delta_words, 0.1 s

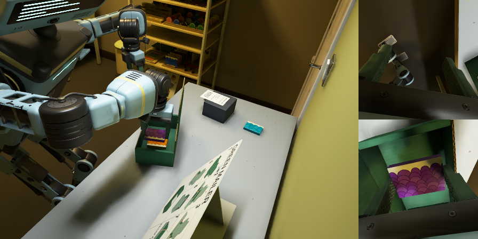R -42 612 694, 0 100 1, -99 0 12, 73. L -153 564 1020, 9 100 -1, 62 -6 -78, 80. Base. Camera 705, 4 62 79, 100 -7 0

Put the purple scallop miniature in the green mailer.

R down 36 near 14 tipaway 0 close 6 L right 0 B500500500
